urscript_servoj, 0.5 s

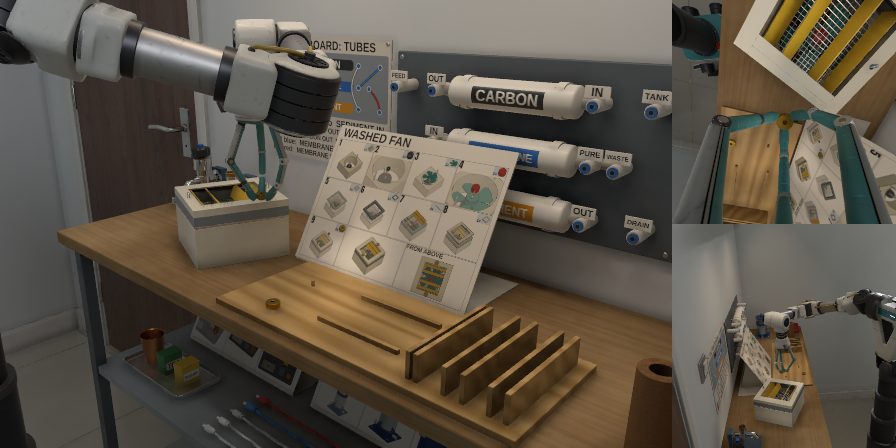R joints 52 62 -49 105 -105 100 -110, 461 -307 159, 0 0 -100, 82 -58 0, 20, tips 0 -15 199, 15 9 199, -14 8 199. Torso joints 479. Base. Camera -600 -951 513, 86 39 -32, 41 -91 -1
servoj([0.9035, 1.0836, -0.8542, 1.8261, -1.8384, 1.7481, -1.9166])
rq_move(226)
set_thumb([0.000, -0.015, 0.199])
set_index([0.015, 0.009, 0.199])
set_middle([-0.014, 0.008, 0.199])
set_torso([0.479])
set_base([0.000, 0.000, 0.0000])

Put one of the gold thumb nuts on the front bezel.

servoj([1.1482, 0.7924, -0.9825, 1.4610, -1.9124, 1.7948, -2.5890])
rq_move(247)
set_thumb([0.000, -0.009, 0.197])
set_index([0.006, 0.003, 0.196])
set_middle([-0.004, 0.004, 0.196])
